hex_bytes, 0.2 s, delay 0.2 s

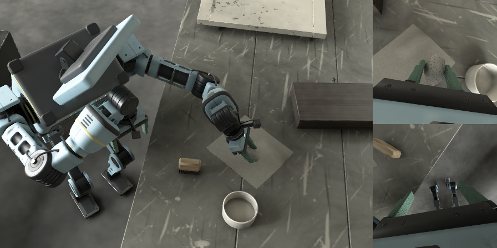R -179 1142 779, 0 100 0, -77 0 -63, 110. L 250 1250 793, 55 83 -13, -24 0 -97, 48. Camera 1347, 1 80 59, 100 -1 0

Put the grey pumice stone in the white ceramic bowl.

80080080080080080000084DA2C84B70C7FF981A79
